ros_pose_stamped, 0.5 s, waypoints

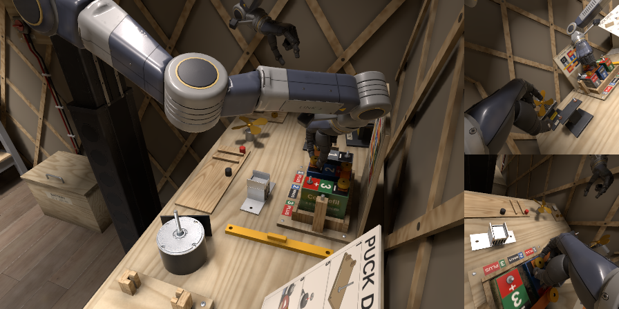R 520 -1 134, 0 0 -100, -60 80 0, 11, tips 15 29 124, 15 66 125, 7 43 74, -10 40 66, -22 39 59. L 364 347 260, 48 -21 -85, -78 35 -52, 31, tips 15 -15 125, 15 -78 125, 6 -43 74, -10 -41 66, -22 -39 59. Base. Camera 579 -625 574, -34 75 -57, 92 38 -5
right_pose: {position: {x: 0.5205, y: -0.0006, z: 0.1340}, orientation: {x: 0.317, y: -0.948, z: -0.002, w: 0.001}}
right_gripper: {position: 0.0107}
right_thumb: {thumb_x: 0.0148, thumb_y: 0.0290, thumb_z: 0.1244}
right_index: {index_x: 0.0152, index_y: 0.0665, index_z: 0.1253}
right_middle: {middle_x: 0.0067, middle_y: 0.0429, middle_z: 0.0738}
right_ring: {ring_x: -0.0101, ring_y: 0.0402, ring_z: 0.0660}
right_little: {little_x: -0.0216, little_y: 0.0389, little_z: 0.0594}
left_pose: {position: {x: 0.3642, y: 0.3465, z: 0.2599}, orientation: {x: -0.525, y: 0.807, z: -0.227, w: 0.148}}
left_gripper: {position: 0.0306}
left_thumb: {thumb_x: 0.0152, thumb_y: -0.0151, thumb_z: 0.1246}
left_index: {index_x: 0.0150, index_y: -0.0782, index_z: 0.1255}
left_middle: {middle_x: 0.0061, middle_y: -0.0433, middle_z: 0.0742}
left_ring: {ring_x: -0.0098, ring_y: -0.0406, ring_z: 0.0657}
left_little: {little_x: -0.0216, little_y: -0.0387, little_z: 0.0594}
base: {forward: 0.0000, left: 0.0000, turn_left: 0.000}

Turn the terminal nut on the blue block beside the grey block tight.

right_pose: {position: {x: 0.5207, y: -0.0010, z: 0.1327}, orientation: {x: 0.115, y: -0.993, z: -0.001, w: 0.000}}
right_gripper: {position: 0.0000}
right_thumb: {thumb_x: 0.0160, thumb_y: 0.0410, thumb_z: 0.1214}
right_index: {index_x: 0.0168, index_y: 0.0549, index_z: 0.1222}
right_middle: {middle_x: 0.0067, middle_y: 0.0430, middle_z: 0.0707}
right_ring: {ring_x: -0.0101, ring_y: 0.0402, ring_z: 0.0630}
right_little: {little_x: -0.0206, little_y: 0.0388, little_z: 0.0564}
left_pose: {position: {x: 0.3642, y: 0.3463, z: 0.2600}, orientation: {x: -0.525, y: 0.807, z: -0.227, w: 0.149}}
left_gripper: {position: 0.0303}
left_thumb: {thumb_x: 0.0151, thumb_y: -0.0146, thumb_z: 0.1246}
left_index: {index_x: 0.0150, index_y: -0.0780, index_z: 0.1255}
left_middle: {middle_x: 0.0061, middle_y: -0.0438, middle_z: 0.0736}
left_ring: {ring_x: -0.0099, ring_y: -0.0407, ring_z: 0.0649}
left_little: {little_x: -0.0213, little_y: -0.0388, little_z: 0.0586}
base: {forward: 0.0001, left: 0.0001, turn_left: 0.000}
